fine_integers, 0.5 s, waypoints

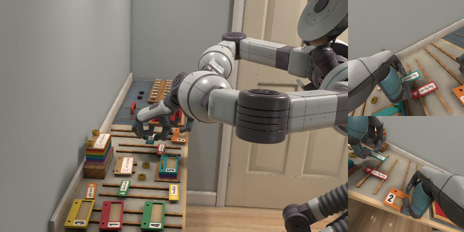R 663 -95 24, 0 14 -99, 100 -6 -1, 12, tips 24 36 134, 26 81 136, 9 54 93. L 746 82 62, 1 -14 -99, -100 0 -1, 10, tips 24 -36 133, 27 -78 136, 9 -54 84. Base. Camera 616 1489 681, 3 -94 -35, -100 -5 4
66331,-9500,2399,-22143,-20762,-1436,1189,2417,3553,13360,2573,8127,13553,891,5436,9255,74647,8185,6169,21477,-21586,1631,979,2429,-3554,13309,2661,-7781,13553,867,-5365,8371,0,0,0

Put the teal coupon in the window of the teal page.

66345,-9412,2345,-22156,-20765,-1423,1207,2416,3512,13358,2547,8128,13544,891,5440,9269,67413,17157,6661,21532,-21478,1554,0,2402,-3707,13294,2714,-7438,13416,867,-5465,8172,30,-31,0
